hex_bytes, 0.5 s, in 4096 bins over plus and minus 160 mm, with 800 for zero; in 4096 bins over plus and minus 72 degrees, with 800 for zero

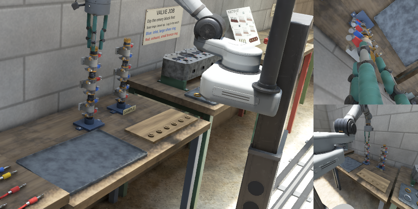R -204 452 1701, -1 100 1, 85 2 -52, 40. Base. Camera 812, 4 37 93, 99 -12 0

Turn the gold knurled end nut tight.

7FF8027FE8087F41D6B05800800800
